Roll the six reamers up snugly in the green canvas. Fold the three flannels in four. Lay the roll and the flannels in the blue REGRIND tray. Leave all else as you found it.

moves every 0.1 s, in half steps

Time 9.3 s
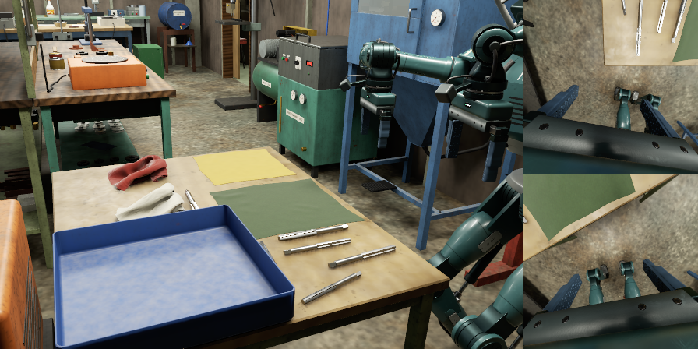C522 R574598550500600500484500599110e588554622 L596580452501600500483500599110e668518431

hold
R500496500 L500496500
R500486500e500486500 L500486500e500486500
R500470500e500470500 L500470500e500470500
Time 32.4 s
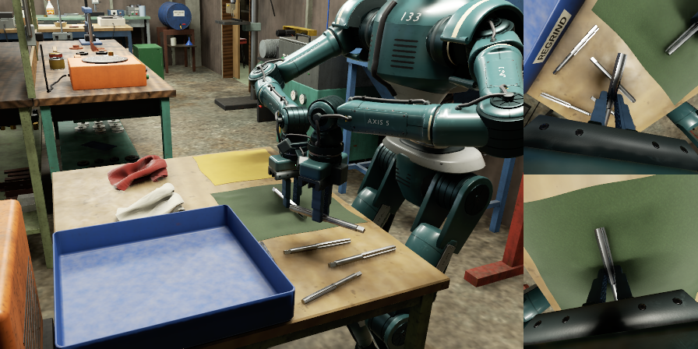C522 R520631517500600500408500461016e505568590 L533615466500600500559500580015e595553427

R500508500
R500508500
R500498500
hold
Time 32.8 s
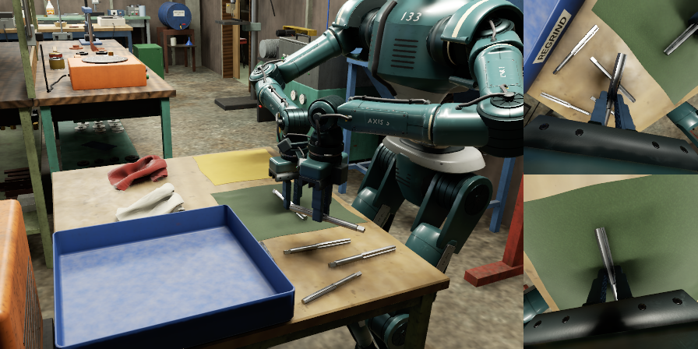C522 R520632517500600500408500461016e505568589 L533614466500600500559500580015e595552427

hold
hold
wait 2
R500500500500500500510
R500500500500500500508
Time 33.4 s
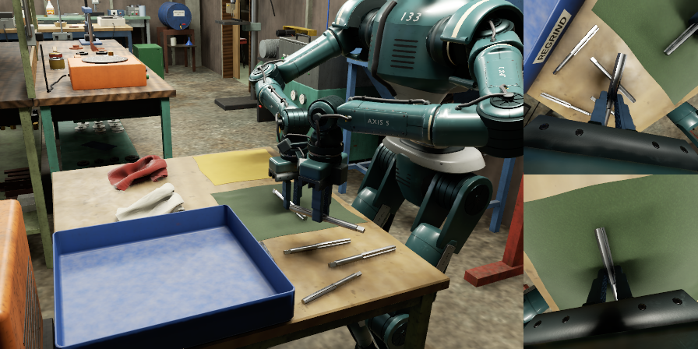C522 R520632517500600500408500461016e505568589 L533615466500600500560500580015e595553427

hold
hold
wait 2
R501498502 L500498500500502500500
R499492503 L499500503500504500500
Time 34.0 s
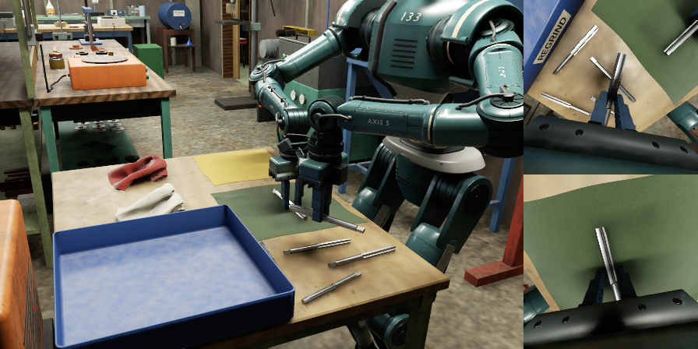C522 R520632517500600500408500461024e505568589 L533614466500600500560500580015e595552427

R497480504 L498500505500510500500
R496468506 L498502510500516500500
R493460517 L493502517500522500500
R485458528 L489504528500524500500
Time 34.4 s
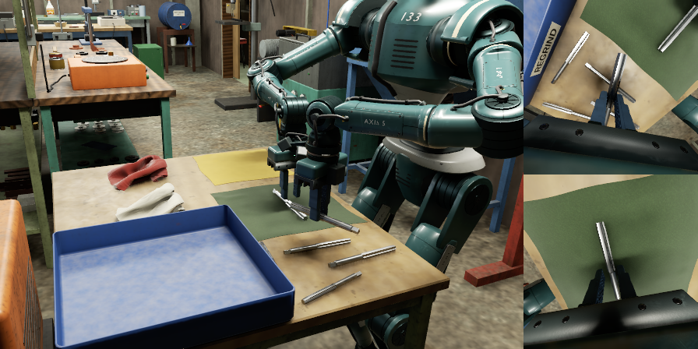C522 R518624519500600500408500461024e503566592 L531615469500600500570500571015e593553427

R474466547 L485506541500522500500
R466478562 L481508552500520500500
R461484573 L477508561500518500500
R458486577 L474510564500516500500
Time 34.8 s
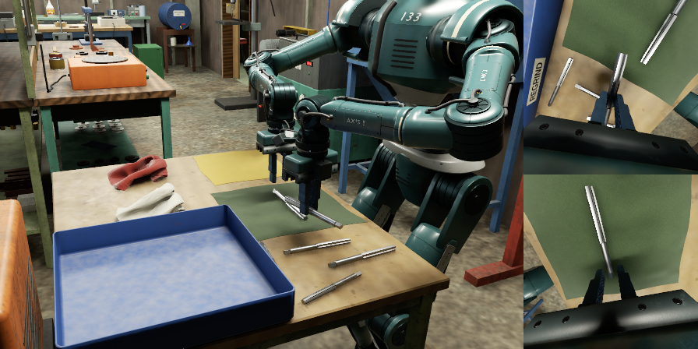C522 R511620533500600500408499461024e500562605 L527617480500600500580500560015e585556432

R456488578 L474510564500516500500
R457488580502500499500 L477510565500518500500
R457488580 L477510565500518500500
R457488580 L474510564500516500500
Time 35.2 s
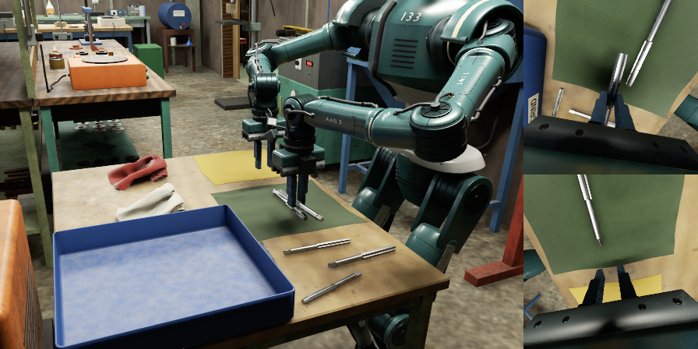C522 R503617548500600500408500461024e501557622 L522619492500600500586500551015e574559440

R456488578 L474510564501516502500
R459488574e518470567 L476510564501516502500e456504542
R466490562e516472555 L477512561500512500500
R473492549 L478514558500508500500
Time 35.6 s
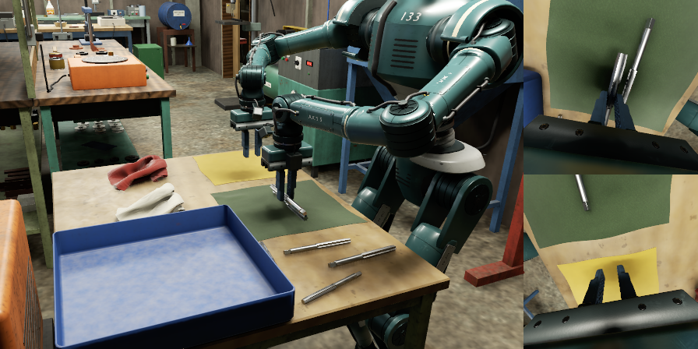C522 R493614564500600500408500461024e505552636 L516623507500600500591500541015e565561449

R482494536 L479518555
R490494525 L480518550
R493496517 L484516544
R493496513 L487514536
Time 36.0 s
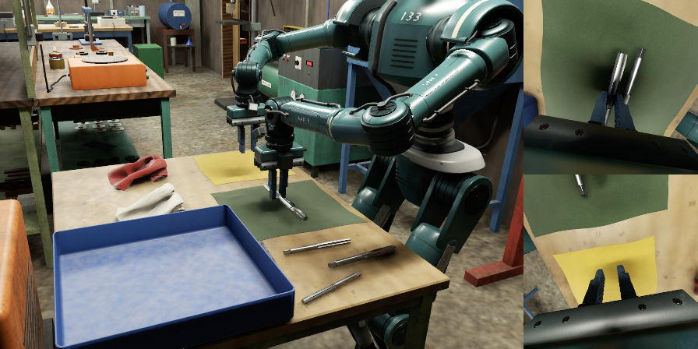C522 R491613570500600500408500461024e507550641 L512627517500600500592500540015e559564458

L491510522
R499500503 L495504512
R501500502
R501500502499500498500
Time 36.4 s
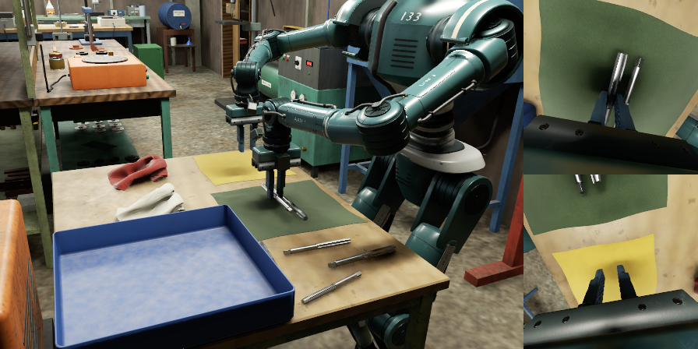C522 R491613570500600500408500461024e507549642 L511628519500600500592500540015e557565462

hold
R500500500500500500500
hold
L500500500
L500504500
